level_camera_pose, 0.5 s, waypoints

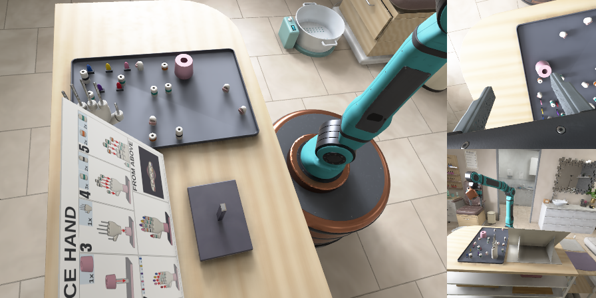R 36 390 703, 0 100 0, 26 0 -97, 79. Camera 692, 11 88 47, 99 -12 0
R509598426500600500526500403079

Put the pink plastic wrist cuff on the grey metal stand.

R495633408501600500472500404079
